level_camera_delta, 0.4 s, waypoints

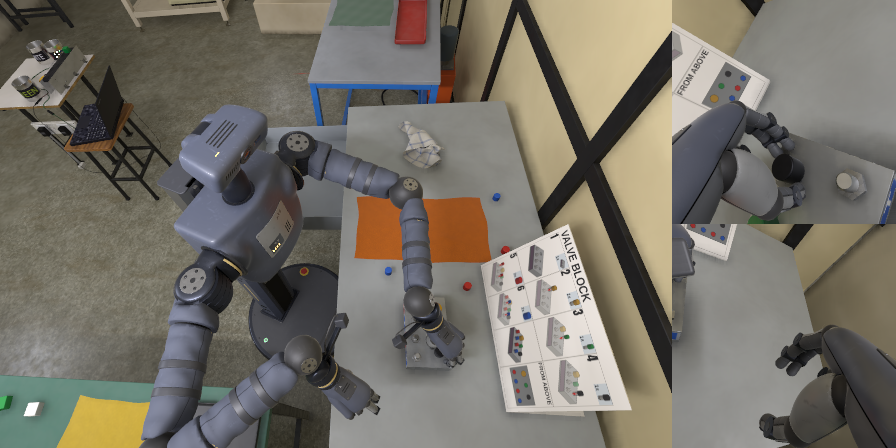R -36 878 78, 0 100 -1, 82 0 -57, 50, tips 15 14 124, 24 79 125, 7 79 125, -10 40 66, -22 39 60. L 189 1007 185, 1 100 0, -74 1 67, 35, tips 15 -21 124, 24 -72 126, 6 -71 125, -10 -41 63, -22 -40 56. Base. Camera 1919, -8 85 52, 100 10 0

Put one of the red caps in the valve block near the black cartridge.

R500501499500500500499t500500500i500500500m500500500r500500501l500500500 L510453520500500501509t500504500i500495500m501494500r500500501l500500502 B500500500
